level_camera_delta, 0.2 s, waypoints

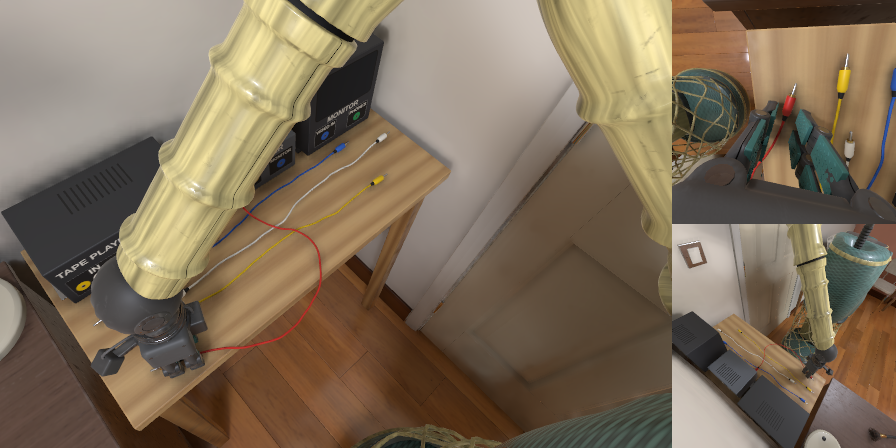R -172 651 170, -2 100 -1, -41 0 91, 26. Camera 679, 8 84 54, 100 -9 0

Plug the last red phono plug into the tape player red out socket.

R500510500500500500500
